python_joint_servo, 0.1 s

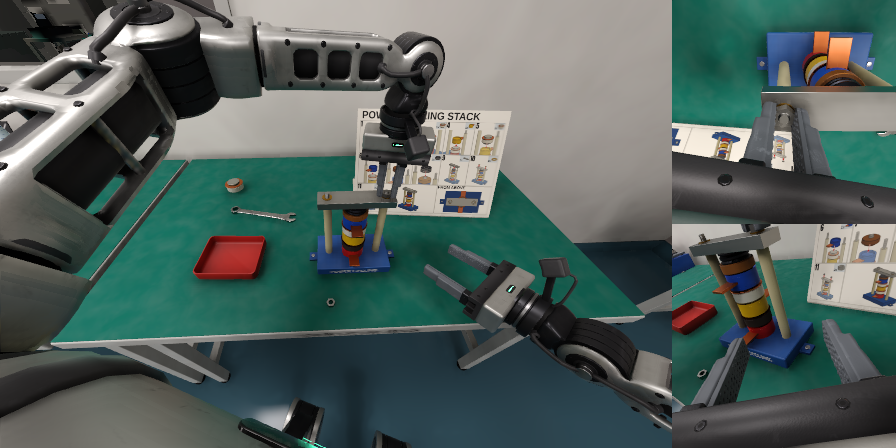R joints 26 65 -61 122 -124 -2 -3, 413 -98 134, 57 80 -18, 82 -58 0, 68. L joints 104 15 -101 78 -75 86 -112, 490 35 217, 0 0 -100, -12 99 0, 16. Torso joints 416. Base. Head 17 46. Camera 117 24 490, 66 21 -72, 30 -95 0
right.servo_j([0.462, 1.128, -1.072, 2.132, -2.165, -0.042, -0.053])
right.gripper.move(0.068)
left.servo_j([1.821, 0.254, -1.757, 1.353, -1.309, 1.506, -1.952])
left.gripper.move(0.016)
torso.move(0.416)
base.move(0.000, 0.000, 0.000)
head.move(0.305, 0.801)

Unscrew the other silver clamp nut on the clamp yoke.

left.servo_j([1.821, 0.253, -1.758, 1.354, -1.308, 1.506, -1.937])
left.gripper.move(0.000)
head.move(0.303, 0.798)
